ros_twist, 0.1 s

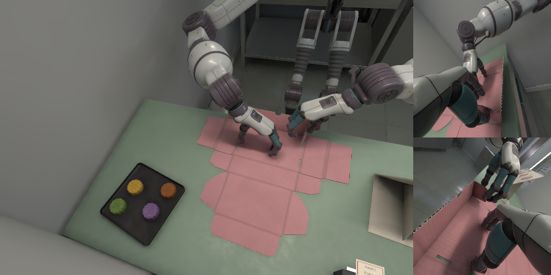R 798 -196 905, 17 -3 -99, 9 100 -2, 90, tips 21 3 153, 30 113 154, 6 113 155. L 732 -58 954, 9 -19 -98, -42 88 -21, 41, tips 21 -26 153, 30 -88 155, 6 -88 154. Base. Camera 1261 -119 1654, -49 -29 -82, -32 94 -14

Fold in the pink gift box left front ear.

right_twist: {linear: {x: 0.000, y: 0.000, z: 0.000}, angular: {x: 0.00, y: 0.00, z: 0.00}}
right_gripper: {position: 0.091}
right_thumb: {thumb_x: 0.000, thumb_y: 0.000, thumb_z: 0.000}
right_index: {index_x: 0.000, index_y: 0.000, index_z: 0.000}
right_middle: {middle_x: 0.000, middle_y: 0.000, middle_z: 0.000}
left_twist: {linear: {x: 0.018, y: 0.069, z: 0.029}, angular: {x: -0.01, y: 0.00, z: 0.11}}
left_gripper: {position: 0.039}
left_thumb: {thumb_x: 0.000, thumb_y: 0.000, thumb_z: 0.000}
left_index: {index_x: 0.000, index_y: 0.000, index_z: 0.000}
left_middle: {middle_x: 0.000, middle_y: 0.000, middle_z: 0.000}
cmd_vel: {linear: {x: 0.000, y: 0.000}, angular: {z: 0.00}}
